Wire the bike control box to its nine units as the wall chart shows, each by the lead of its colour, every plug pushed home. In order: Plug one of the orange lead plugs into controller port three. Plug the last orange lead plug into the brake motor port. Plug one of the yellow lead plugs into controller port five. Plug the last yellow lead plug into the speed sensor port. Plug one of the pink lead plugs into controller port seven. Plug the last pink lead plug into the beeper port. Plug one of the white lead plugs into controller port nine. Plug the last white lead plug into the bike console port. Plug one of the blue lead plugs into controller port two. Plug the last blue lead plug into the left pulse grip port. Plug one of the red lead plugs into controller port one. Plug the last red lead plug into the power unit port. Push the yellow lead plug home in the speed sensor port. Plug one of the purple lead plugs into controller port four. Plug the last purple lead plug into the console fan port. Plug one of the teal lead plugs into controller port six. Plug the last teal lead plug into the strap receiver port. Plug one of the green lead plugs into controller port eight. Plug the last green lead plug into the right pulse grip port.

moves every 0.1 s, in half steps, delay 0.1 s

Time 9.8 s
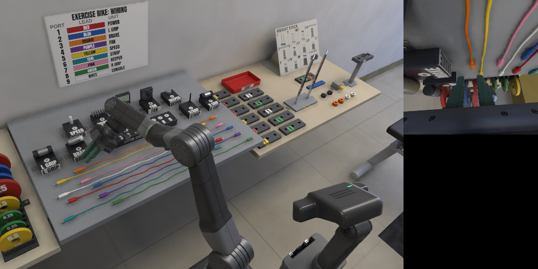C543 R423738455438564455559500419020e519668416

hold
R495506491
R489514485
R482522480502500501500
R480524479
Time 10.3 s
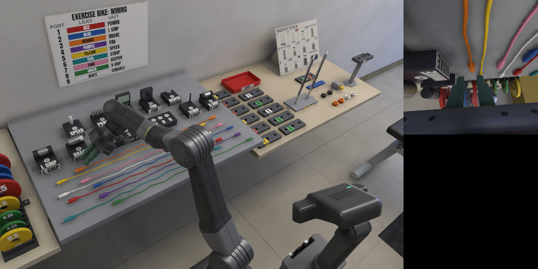C543 R422739453438564454559499419020e518669416

R485524483
R493520491
R498514495
R499508497
R501504498
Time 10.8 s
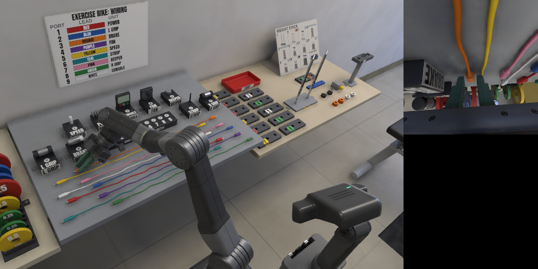C543 R418746450438565455559500419020e515670415

R500502500
R500504500
hold
R501502498500500500480
hold
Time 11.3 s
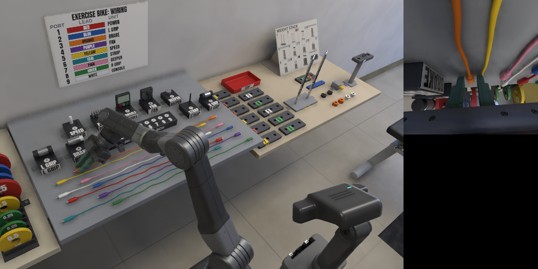C543 R418746450438564455559500419020e515670416

hold
hold
hold
hold
hold
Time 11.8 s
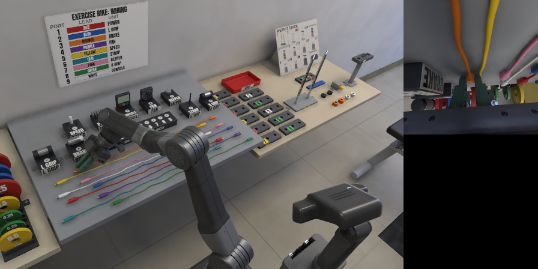C543 R418746450438564454559500419013e515670416

hold
R502496501503500499500
R501488503506496500500
R503474508515490500500
R508462512525484497500
R511456515533476494500
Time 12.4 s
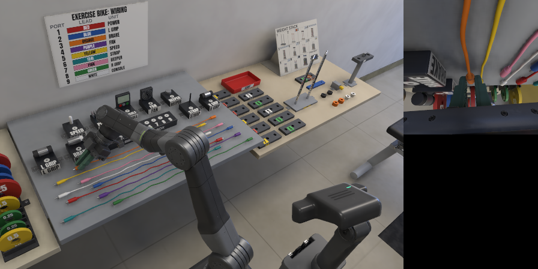C543 R418742451441568457563506423013e516670415

R511456520540472493500
R512456522542470493500
R512454522542470493500
R514456525542472493500
R519458527542472493500
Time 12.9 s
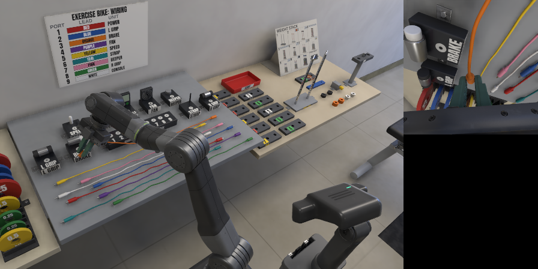C543 R421730457456585472582526450013e515668411

R531462530542470493500
R545468533542470493500
R560474538542470493500
R568478541542470493500
R570478541542470493500
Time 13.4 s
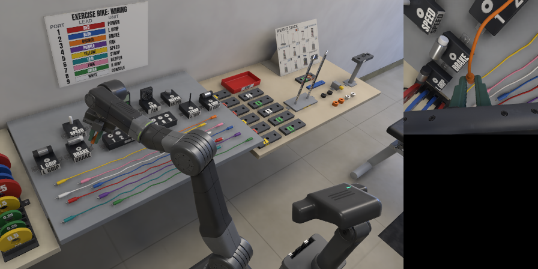C543 R434721468466594500594534492013e522663405

R570478541544470492500
R570476541544470492500
R567478542542472493500
R559488546542472493500
R548502552542470493500
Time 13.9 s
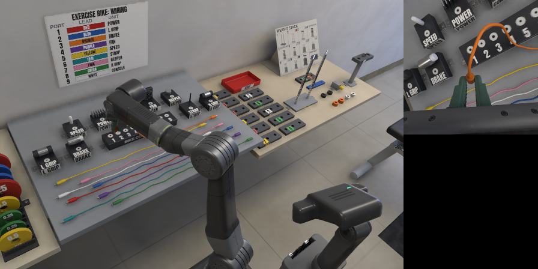C543 R451716479468591526593524528013e533658399

R529526561542470493500
R513546568541472495500
R501554565536476495500
R494550556528482496500
R490542539518490499500
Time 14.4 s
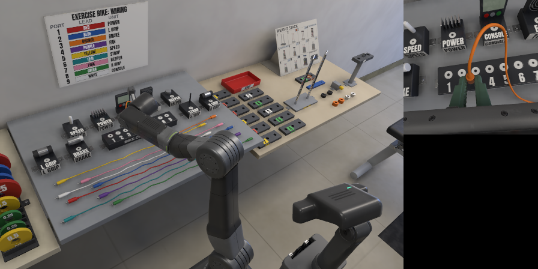C543 R456727498463578550581502558013e535658401

R489532526509496499500
R492520514
R496512509
hold
hold
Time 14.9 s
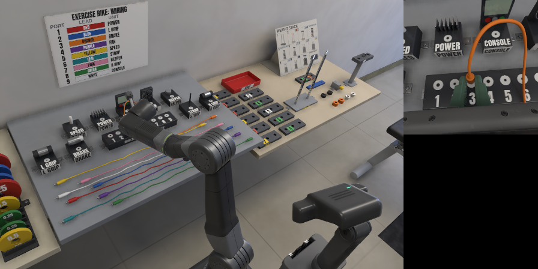C543 R454732502462577552580499560013e532660404

R501498498
hold
hold
hold
R503502497
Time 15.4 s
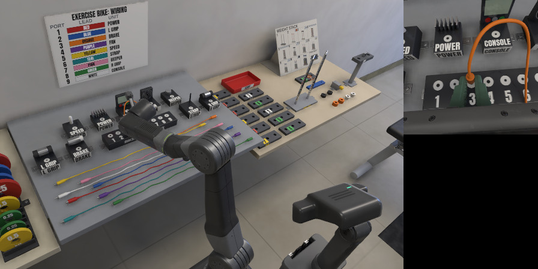C543 R453732502462577552580499560013e532660404

R503506497
R503510497
R502514496
R501514498
R501514498
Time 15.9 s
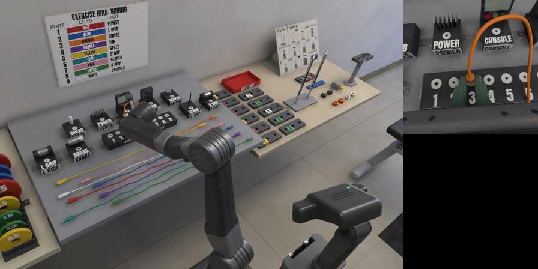C543 R454735502462576552580499559013e532660404

R503512499
hold
hold
R501512498
R501516498
R501520498
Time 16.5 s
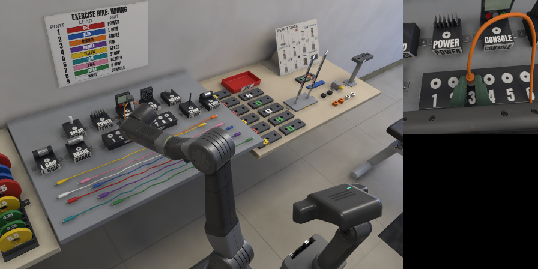C543 R454736502461576553580499559013e531660404

R501524498
R501526498
R503516499
R503508499
R503498499
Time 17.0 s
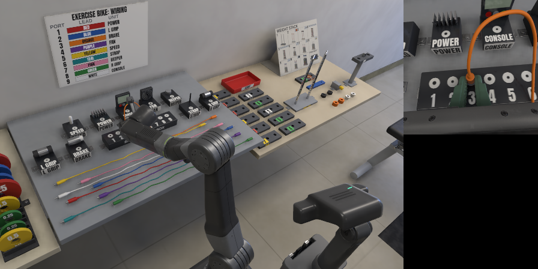C543 R454737502461575553580500560013e531660405

R501496498
hold
hold
R503496497500498500510
R503496497500498500508
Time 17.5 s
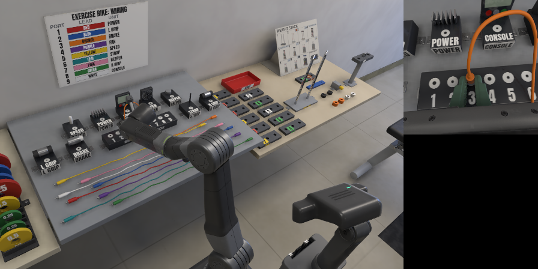C543 R454737502462577552580499560013e531660405

hold
hold
hold
R500500500
R502494496
